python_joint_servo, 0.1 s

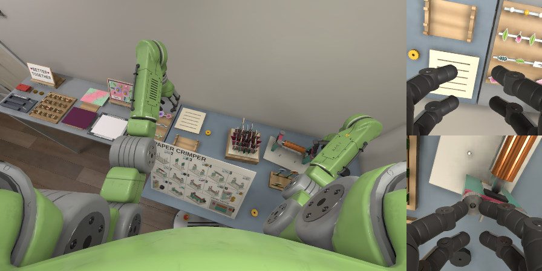R joints 48 0 40 64 135 124 92, 384 -542 129, 2 -8 -100, 100 -5 3, 10, tips 18 -13 146, 18 13 147, -18 13 146, -18 -13 147. L joints -5 3 71 37 121 146 27, 559 158 265, 0 0 -100, 15 99 0, 34, tips 19 25 147, 18 -25 147, -18 -24 146, -18 25 147. Torso joints 808. Base. Head 0 62. Camera 97 0 856, 47 0 -88, 0 -100 0
right.servo_j([0.831, -0.006, 0.706, 1.118, 2.350, 2.165, 1.604])
right.gripper.move(0.010)
right.move_thumb(0.018, -0.013, 0.146)
right.move_index(0.018, 0.013, 0.147)
right.move_middle(-0.018, 0.013, 0.146)
right.move_ring(-0.018, -0.013, 0.147)
left.servo_j([-0.082, 0.060, 1.243, 0.653, 2.114, 2.554, 0.471])
left.gripper.move(0.034)
left.move_thumb(0.019, 0.025, 0.147)
left.move_index(0.018, -0.025, 0.147)
left.move_middle(-0.018, -0.024, 0.146)
left.move_ring(-0.018, 0.025, 0.147)
torso.move(0.808)
base.move(0.000, 0.000, 0.000)
head.move(0.000, 1.081)

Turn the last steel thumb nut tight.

right.servo_j([0.840, -0.011, 0.649, 1.192, 2.337, 2.183, 2.108])
right.gripper.move(0.012)
right.move_index(0.018, 0.015, 0.148)
right.move_ring(-0.018, -0.013, 0.146)
left.servo_j([-0.083, 0.065, 1.241, 0.649, 2.113, 2.555, 0.471])
left.gripper.move(0.033)
left.move_thumb(0.019, 0.025, 0.146)
left.move_ring(-0.018, 0.024, 0.147)
torso.move(0.807)
